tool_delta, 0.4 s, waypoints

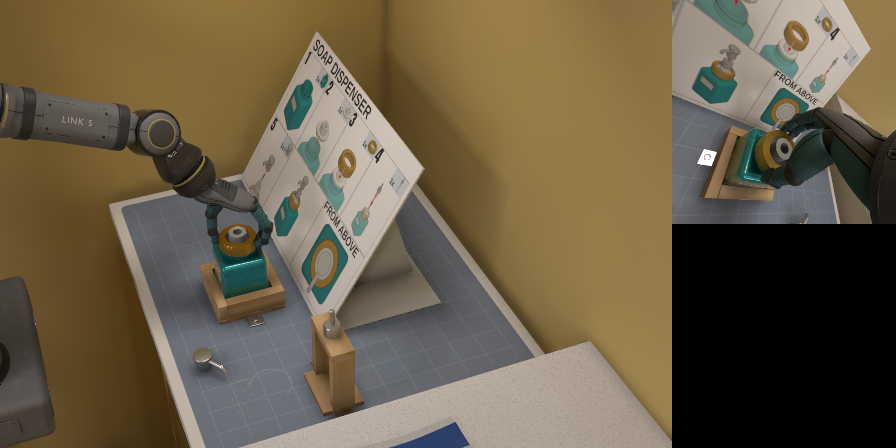R -157 954 1162, -2 100 1, 100 3 -8, 50, tips 11 8 104, 20 70 105, 6 71 105. Base. Camera 1069, -1 63 78, 100 1 0

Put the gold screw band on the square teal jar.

R499502500497500616485t504512500i500493500m499491499 B500500500
